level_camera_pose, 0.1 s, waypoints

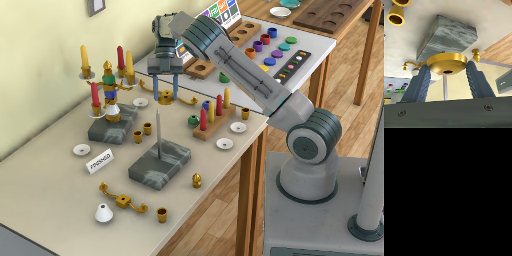R -88 991 1486, 1 75 -66, 100 -1 1, 49. Base. Camera 1153, 0 60 80, 100 1 0
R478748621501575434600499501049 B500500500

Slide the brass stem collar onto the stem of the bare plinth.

R478733606501576434600499501041 B500500501
